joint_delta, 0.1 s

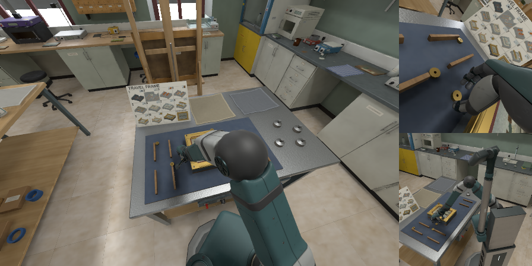R joints -68 40 111 -8 0, 262 530 49, 0 0 -100, 38 92 0, 39, tips 14 20 124, 24 74 125, 6 74 125. Torso joints 690. Base. Head 36 51. Camera 1 218 776, 51 37 -78, 59 -81 0

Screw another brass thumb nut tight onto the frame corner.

R500509498494501500t500500500i500500500m500500500 B500500500 E501500
